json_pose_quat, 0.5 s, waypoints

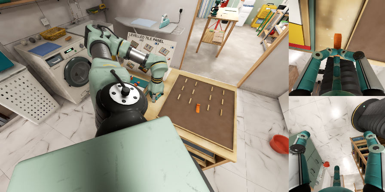R 345 -476 267, 0 0 -100, 0 100 0, 142, tips 0 -82 147, 71 41 147, -71 41 147. L 248 465 96, -3 -4 -100, 100 -5 -3, 3, tips 0 9 145, 7 -2 144, -10 -6 146. Base. Head 71 50. Camera 49 73 643, 21 61 -76, 95 -33 0
{"right": {"position": [0.345, -0.476, 0.267], "rotation": [0.001, 0.000, -1.000, -0.001], "gripper": 0.142, "thumb": [0.000, -0.082, 0.147], "index": [0.071, 0.041, 0.147], "middle": [-0.071, 0.041, 0.147]}, "left": {"position": [0.248, 0.465, 0.096], "rotation": [0.002, 0.724, 0.689, -0.024], "gripper": 0.003, "thumb": [0.000, 0.009, 0.145], "index": [0.007, -0.002, 0.144], "middle": [-0.010, -0.006, 0.146]}, "base": [0.000, 0.000, 0.000], "head": [1.239, 0.870]}

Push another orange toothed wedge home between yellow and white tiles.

{"right": {"rotation": [0.001, 0.000, -1.000, 0.000]}, "left": {"position": [0.129, 0.568, 0.096], "rotation": [0.001, 0.773, 0.633, -0.045], "gripper": 0.000, "thumb": [0.000, 0.002, 0.141], "index": [-0.004, -0.006, 0.140], "middle": [0.005, 0.007, 0.135]}, "head": [1.238, 0.870]}
